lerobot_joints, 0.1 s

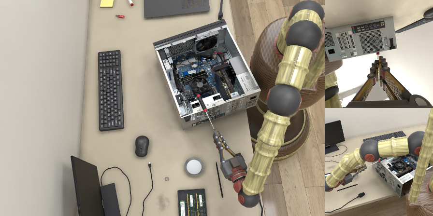R joints -80 58 37 48 -49 113 162, 303 461 181, 56 -83 -5, 82 55 15, 0. Torso joints 260. Camera 274 943 1541, 19 -38 -90, -97 -21 -12
{"j1.pos": -80.3, "j2.pos": 57.8, "j3.pos": 36.5, "j4.pos": 48.1, "j5.pos": -48.7, "j6.pos": 113.5, "j7.pos": 161.6, "grip.pos": 0, "t1.pos": 259.8}

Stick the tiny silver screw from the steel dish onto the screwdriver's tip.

{"j1.pos": -80.2, "j2.pos": 57.2, "j3.pos": 37.0, "j4.pos": 48.6, "j5.pos": -48.7, "j6.pos": 113.1, "j7.pos": 161.9, "grip.pos": 0, "t1.pos": 259.8}
